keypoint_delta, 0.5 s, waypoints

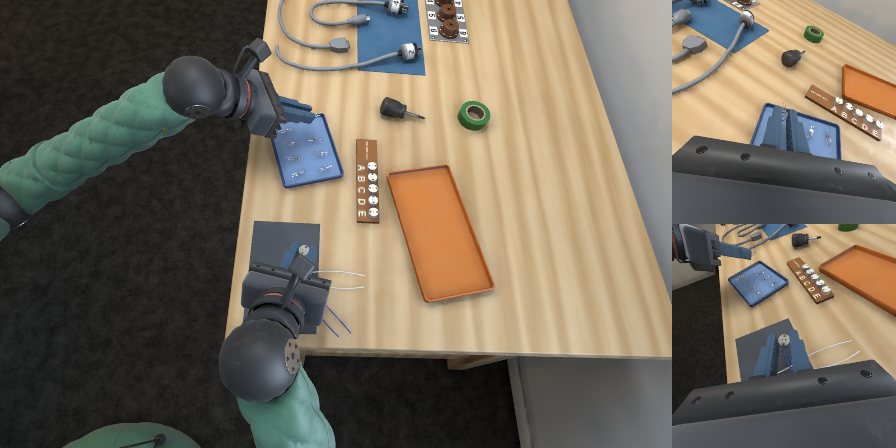R 0 588 223, 21 53 82, 97 -2 -23, 17. L -5 585 494, 79 54 28, 36 -4 -93, 8. Camera 643, 8 90 42, 100 -9 0

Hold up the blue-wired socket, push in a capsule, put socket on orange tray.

R532474501523497496491489507 L524457464495512473498524455
